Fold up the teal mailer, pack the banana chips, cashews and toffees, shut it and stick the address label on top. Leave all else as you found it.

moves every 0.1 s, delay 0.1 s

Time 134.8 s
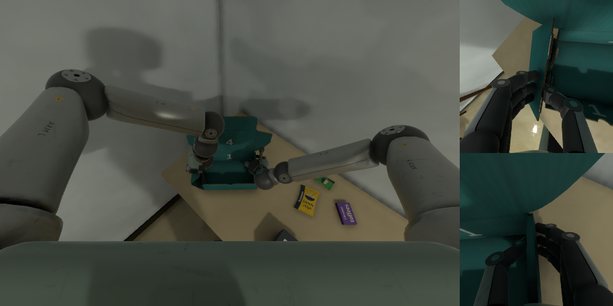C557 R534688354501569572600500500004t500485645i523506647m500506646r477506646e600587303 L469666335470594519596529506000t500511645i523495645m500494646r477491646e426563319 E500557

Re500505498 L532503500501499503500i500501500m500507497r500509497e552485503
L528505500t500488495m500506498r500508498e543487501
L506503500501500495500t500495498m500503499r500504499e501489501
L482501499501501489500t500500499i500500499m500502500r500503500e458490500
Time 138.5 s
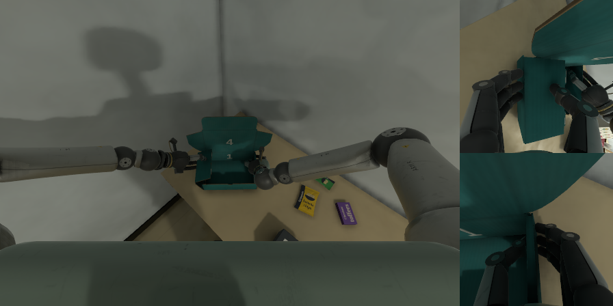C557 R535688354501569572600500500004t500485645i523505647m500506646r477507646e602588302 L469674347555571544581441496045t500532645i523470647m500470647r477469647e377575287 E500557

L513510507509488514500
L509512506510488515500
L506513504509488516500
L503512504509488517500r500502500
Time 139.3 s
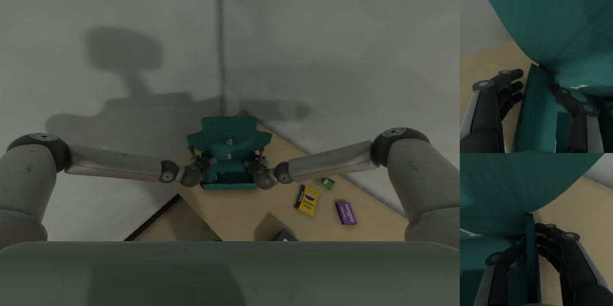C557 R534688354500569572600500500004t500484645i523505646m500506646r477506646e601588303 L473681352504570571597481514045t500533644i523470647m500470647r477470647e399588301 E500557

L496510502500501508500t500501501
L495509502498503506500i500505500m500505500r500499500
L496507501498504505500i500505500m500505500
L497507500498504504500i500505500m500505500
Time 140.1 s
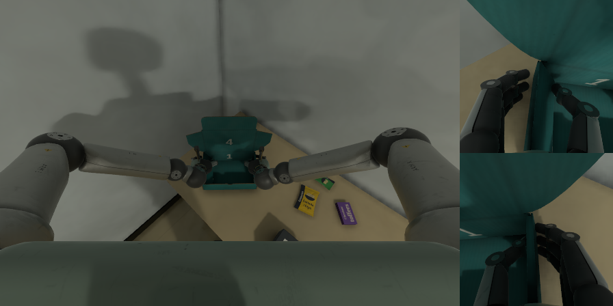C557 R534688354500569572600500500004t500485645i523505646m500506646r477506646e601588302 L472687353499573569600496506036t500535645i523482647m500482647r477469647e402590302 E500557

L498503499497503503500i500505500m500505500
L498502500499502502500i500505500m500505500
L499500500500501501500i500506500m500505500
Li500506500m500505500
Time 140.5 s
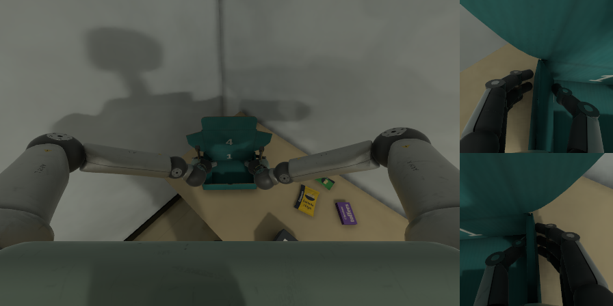C557 R534688354500569572600500500004t500485645i523505646m500506646r477506646e601588302 L471688353500574567600498502030t500535645i523487647m500487647r477469647e402590302 E500557

L500499499501501501500i500506500m500505500
Li500506500m500505500
L500499500t500498499i500502499m500501500r500501500
Lt500488497i500506497m500504498r500505499
L500499499t500479494i500510495m500509495r500510498
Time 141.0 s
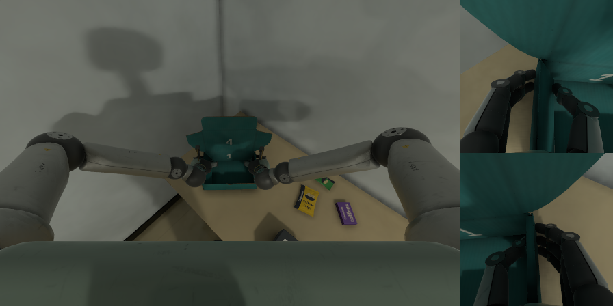C557 R534688354500569572600500500004t500485645i523505646m500506646r477506646e601588302 L471687353499574568600499502028t500536646i523491648m500490647r477469647e402590302 E500557

L500499499501500501500t500473492i500513494m500512494r500513497
Li500513494r500509498
Lt500477492i500516493m500514494r500507498
L500499499500501500500t500478493i500517493m500516494r500505499
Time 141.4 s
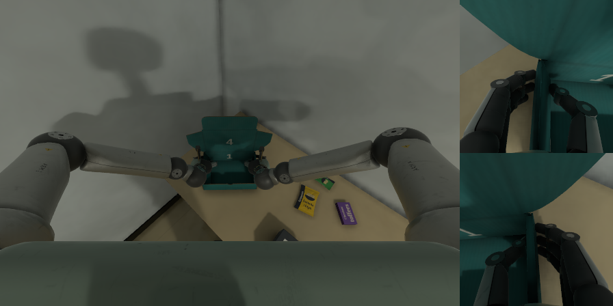C557 R534688354500569572600500500004t500485645i523505646m500506646r477506646e601588302 L471687353499573568600500502019t500528644i523492647m500491646r477482644e402590302 E500557

Li500518493
hold
hold
hold
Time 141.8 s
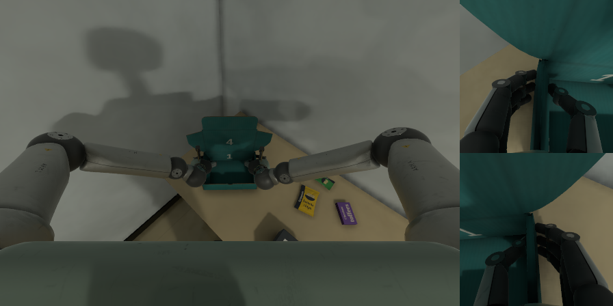C557 R535688354500569572600500500004t500485645i523505646m500506646r477506646e602588302 L471687353499573568600500502017t500527644i523493647m500493646r477486643e402590302 E500557

hold
L502501499497500500500t500483495i500513494m500511495r500498501
L502503499494500501500t500487496i500511495m500510496r500496501
L503505499493500502500t500489498i500510496m500509497r500495502
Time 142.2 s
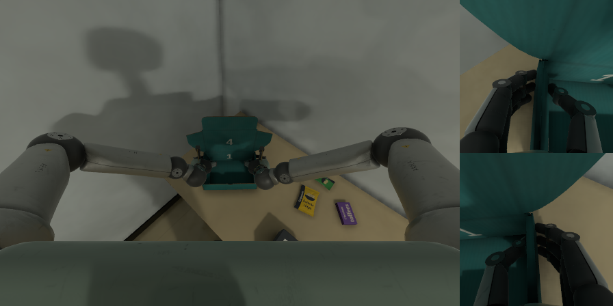C557 R535688354500569572600500500004t500485645i523505646m500506646r477506646e602588302 L471688353498575566600500503017t500527644i523493647m500493647r477485644e402592301 E500557

L503507498493500502500t500491498
L504509497492500502500t500493498i500509497m500508497r500497501
L504511497491500502500m500510496e509515496
Rm500487494r500490495 L504512496491500502500i500508497m500507497r500498500
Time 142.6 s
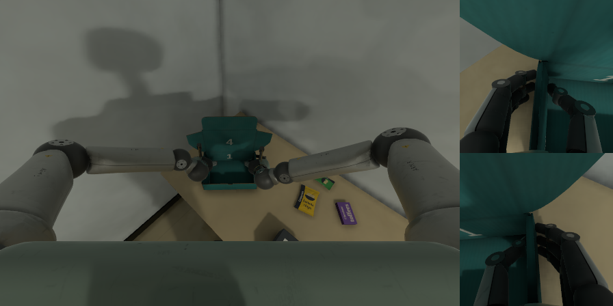C557 R535688354500569572600500500004t500485645i523505646m500506646r477506646e602588303 L471689353495581559600503504016t500526644i523492647m500492647r477481645e404596299 E500557

L504512496491500502500
Lt500495499
L504506496t500496499
hold
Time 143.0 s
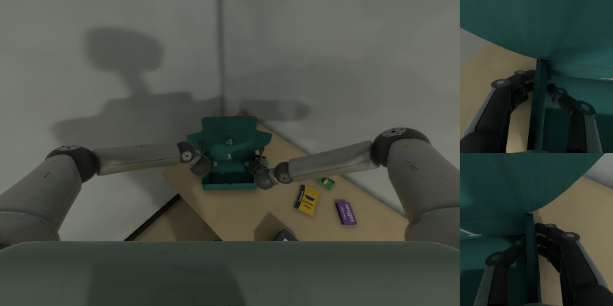C557 R535688354500569572600500500004t500485645i523505646m500506646r477506646e601588303 L472691353493585552600505505016t500525643i523492648m500491647r477479645e406599299 E500557

Lt500497500r500499501
Lt500494499i500511496m500509497r500501500
Lt500487496i500515494m500513495r500505499
L503505496498501500500t500481493i500517492m500516493r500508497
hold
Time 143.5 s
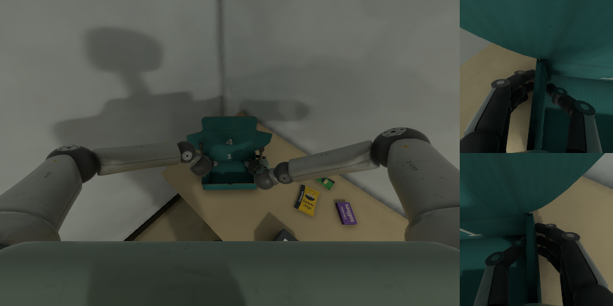C557 R535688354500569572600500500004t500485645i523505646m500506646r477506646e602588303 L472691353493585552600505505015t500524643i523492648m500491647r477480645e406599299 E500557

L504504496t500482494i500519492m500518493r500505499
L504503496499502499500
hold
L504503496
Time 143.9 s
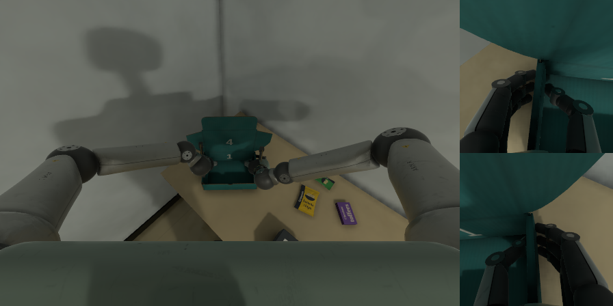C557 R535688354500569572600500500004t500485645i523505646m500506646r477506646e602588302 L471691353493585551600505505011t500521643i523493647m500492647r477487643e406598299 E500557

hold
hold
L504503496499503497500
L503503496499504495500
L502502497499505494500
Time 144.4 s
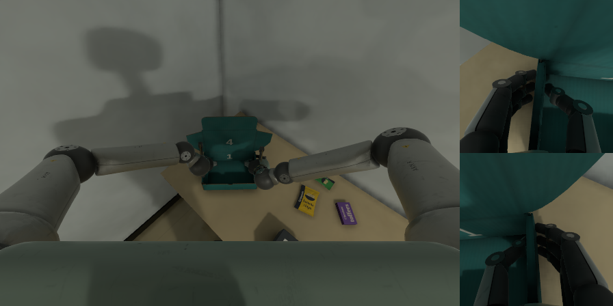C557 R535688354500569572600500500004t500485645i523505646m500506646r477506646e602588302 L471691352496585552600502504011t500521643i523493647m500493647r477488643e403597298 E500557

L502502497499505494500
L502501497499505494500
L502501497500505494500
L502500497500505494500
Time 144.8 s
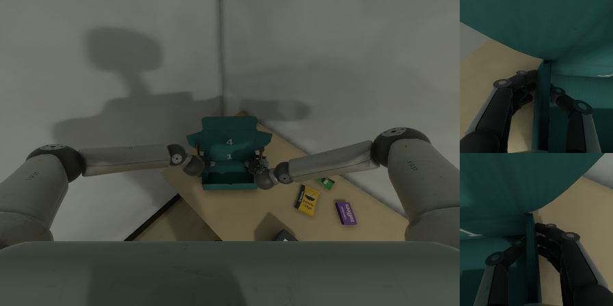C557 R535688354500569572600500500004t500485645i523505646m500506646r477506646e602588302 L471691352504586551600495500010t500522644i523495647m500494647r477488643e399595297 E500557

L502500498500505494500
L503499498t500481492i500514494m500513494
hold
hold
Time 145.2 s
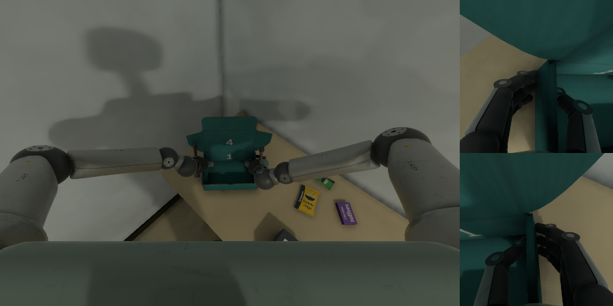C557 R535688354500569572600500500004t500485645i523505646m500506646r477507646e602588302 L470691352512585552599489495010t500523644i523496647m500495646r477488643e395593295 E500557

L505500499499500502500
L506501499499498505500
L506502498499497507500
L506502498499497507500
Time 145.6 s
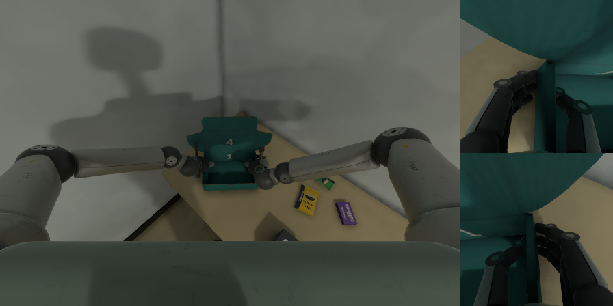C557 R535688354500569572600500500004t500485645i523505646m500506646r477507646e602588302 L471691352506585552600494499009t500522644i523496647m500495646r477488643e399595297 E500557

L506503498499497507500
L506504498499497507500
L506505499499496508500
L506505499499497507500
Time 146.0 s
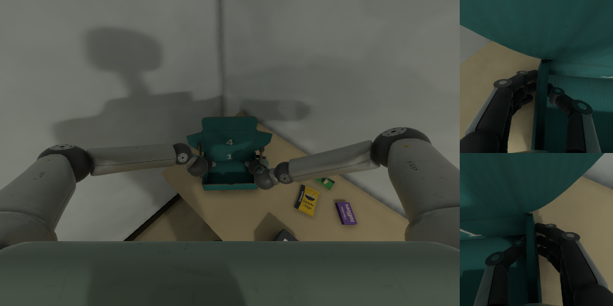C557 R535688354500569572600500500004t500485645i523505646m500506646r477507646e602588303 L471691352493585552600505505008t500520643i523495647m500495646r477488643e406599299 E500557

L505505498499499504500
L504505498499500502500
hold
hold
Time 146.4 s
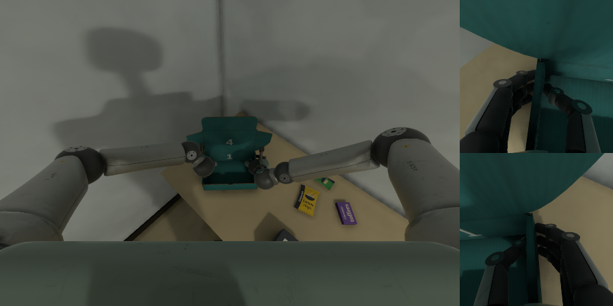C557 R535688354500569572600500500004t500485645i523505646m500506646r477507646e602588303 L471691352487584552599510508007t500519643i523494647m500494646r477488643e409601300 E500557

L503504498500505501500
L502503498502508502500
L503503498503506501500t500486494i500516493
L503504498504504500500
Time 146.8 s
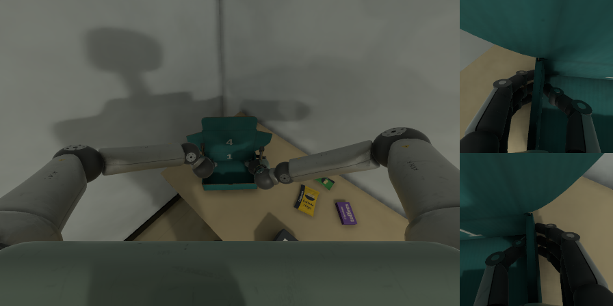C557 R535688354500569572600500500004t500485645i523505646m500506646r477507646e602588303 L471691352488583554599512504007t500519643i523494647m500494646r477488643e408599300 E500557

L503504498505503500500i500518492
L503504498505502501500
L503505498506502500500i500519491
L503506498508503500500
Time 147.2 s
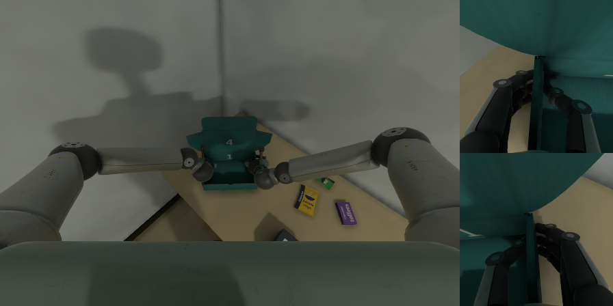C557 R535688354500569572600500500004t500485645i523505646m500506646r477506646e601588303 L471691352488580559599512503007t500518643i523493648m500494647r477488643e407598301 E500557

Li500517492
L502506498
hold
hold
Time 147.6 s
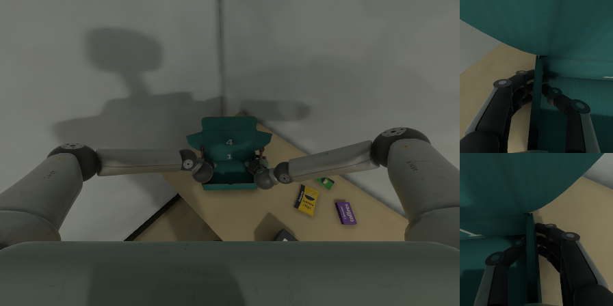C557 R534689354500569572600500500004t500485645i523505646m500506646r477506646e601588303 L471691353489580560599510505004t500515642i523494648m500494647r477488643e406598300 E500557

hold
hold
R499500500500500500500 L499500501500501500500t500485494i500518493m500517494r500503501
Li500517493
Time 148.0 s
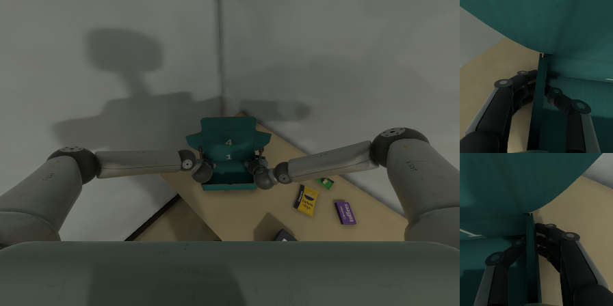C557 R534689354500569572600500500004t500484645i523505646m500506646r477506646e600588303 L470692352488580558599508509004t500517642i523496647m500495646r477489642e405599299 E500557

Lr500501501
Lt500482493r500502500
hold
Lt500484493r500499500
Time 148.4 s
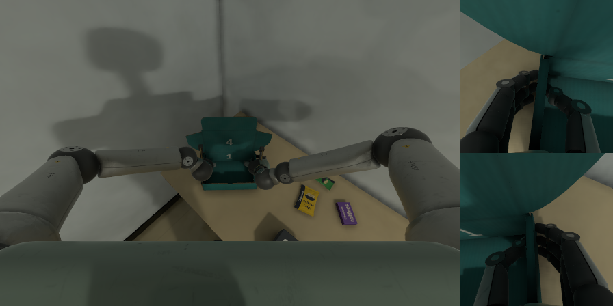C557 R534688354500569572600500500004t500484645i523505646m500506646r477506646e602588302 L470691352488581557599509508003t500518643i523497648m500497647r477491643e406599299 E500557

L501501499500501499500t500488495i500514493m500514494r500497501
L501500499498500499500t500490496i500513494m500513494
L501500499496500499500t500491497i500512494m500512495r500497501
L501500500495500498500t500492497i500511495m500511495r500497501
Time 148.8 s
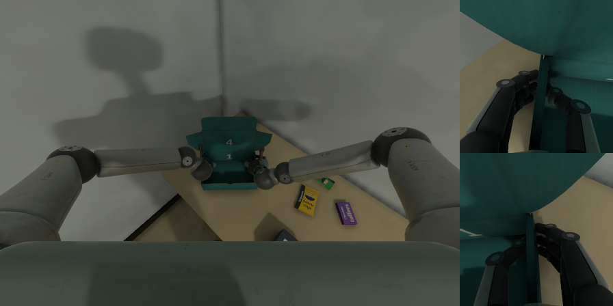C557 R534688353500569572600500500004t500484645i523505646m500506646r477506646e602588302 L470691352489583555599508508004t500518643i523497648m500497648r477489644e406599298 E500557

L501500500495500498500t500493497i500510495
L501500499495500498500i500509496m500510496r500498501
L501500499t500493498
Li500508497m500509496
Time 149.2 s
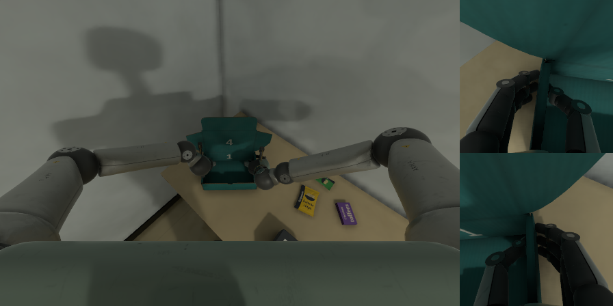C557 R534688353500569572600500500004t500484645i523505646m500506646r477506646e602588302 L470691352491586550599506508004t500519643i523498647m500497648r477487644e406599298 E500557

Lr500499500
hold
R499500500t500516493i500489495m500490496r500493497 Lt500494498i500505498m500507497
Rt500505498i500496499m500497499r500497499 Lt500498499i500502499m500502499
R499499500t500499500i500501500m500501500r500501500 L502500499t500501500i500499500m500499500
L502499499
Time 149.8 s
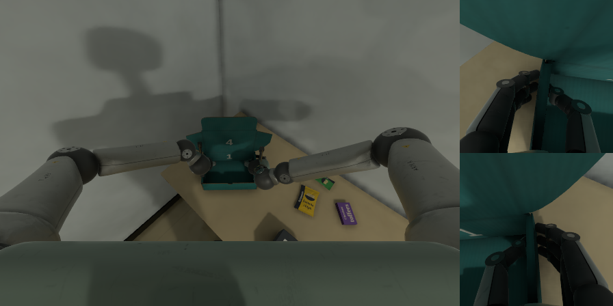C557 R534688353500569572600500500006t500483645i523506647m500507647r477508646e601588302 L470691352491587549600506508006t500520644i523496648m500496648r477486645e406599298 E500557

R499499500t500499500r500501500 L502498499t500501500r500499500
R499498500i500500499m500500499 L502495499t500501500i500500499m500500499r500498500
R499497499t500497500i500502500m500502500r500502500 L502491499t500503500i500498499m500498499r500496500
R499497499t500493499i500509499m500509499r500509499 L501489500t500508501i500493499m500493499r500492501
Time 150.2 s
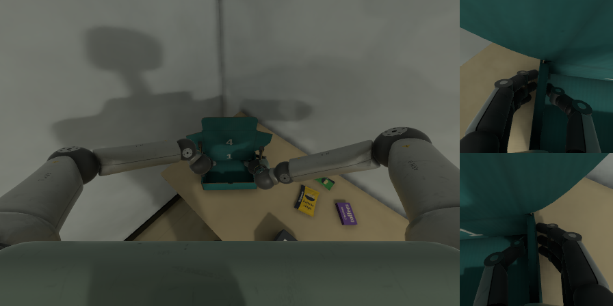C557 R534688353500569572600500500010t500482645i523509647m500509647r477510646e602588302 L471689351491587549600506507011t500521644i523494648m500493648r477484645e406599298 E500557

R499495498t500490500i500512499m500516499r500513499 L501487499t500509500i500489498m500489498r500491501e499500499
R499481493497500500500t500492500i500516499m500514500r500512500 L500476494503500498500t500507501i500486498m500487498r500493501e490498495
R500467488494500500500t500499500i500506500m500504501r500504501 L498464489506500496500t500503500i500487499m500488499r500497501
R503462486493500500500t500498500i500504501m500502501r500503501 L495461488505499495500t500500501i500492501
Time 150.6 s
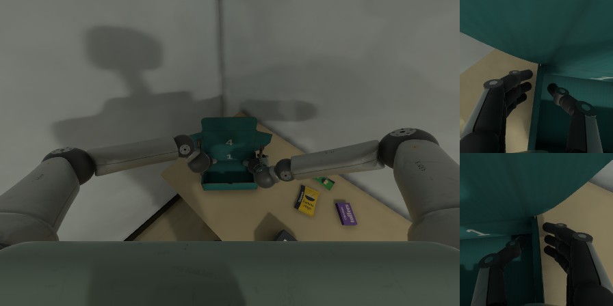C557 R533680350500573569600501500031t500474645i523523646m500523646r477521646e607587298 L471679349494585553600502507031t500529644i523481646m500481646r477476646e401598296 E500557

R505465487492500500500t500496500i500504500m500504500r500505500 L493463489501498495500i500496501r500501501
R511472488490502500500t500492500i500508500m500508500r500509500 L489472492495497495500t500498500m500499500
R519483489487504501500t500489500i500510500m500510500r500511500 L484483496488497496500t500497500e494485504
R523489488484506501500t500488500i500511500m500511500r500512500e501497501 L481489499483496497500t500497500r500501500e495476511
